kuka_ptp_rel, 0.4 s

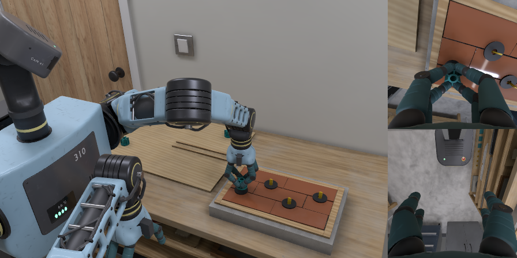R joints 91 23 -80 128 98 -98 15, 284 -21 212, 0 0 -100, 0 100 0, 112, tips 19 -66 131, 19 66 131, -19 66 131, -19 -66 131. L joints 117 -17 125 123 -101 -54 101, 327 434 92, -1 1 -100, 97 25 -1, 0, tips 19 11 129, 19 -4 129, -19 -8 128, -19 7 129. Torso joints 748. Base. Camera 676 -406 832, -44 73 -52, 88 47 -7

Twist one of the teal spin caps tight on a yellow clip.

L: PTP_REL {A1 3.79, A2 2.97, A3 3.07, A4 -0.13, A5 -3.54, A6 4.11, A7 -50.12}
